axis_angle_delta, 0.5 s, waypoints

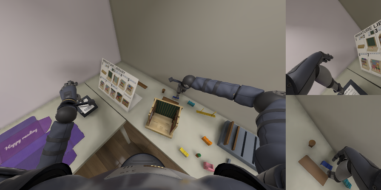R 600 -276 73, -16 5 -99, 93 -32 -17, 21, tips 15 22 124, 15 71 125, 6 44 75, -10 40 66, -22 39 60. L 500 397 215, 58 27 -77, -69 -32 -64, 96, tips 15 12 123, 21 -106 124, 4 -106 125, -13 -107 122, -28 -104 102. Base. Head 0 52. Camera 126 0 669, 62 0 -79, 0 -100 0

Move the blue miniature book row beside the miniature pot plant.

right position: 0.1 0.0 -5.0; rotation: 0.11 0.19 -0.97 1.0; gripper: 2.0; thumb: 0.0 0.0 0.0; index: 0.0 0.0 0.0; middle: 0.0 -0.1 -0.1; little: 0.0 0.0 0.0
left position: 0.0 0.0 0.0
base: 0.0 0.0 0.0
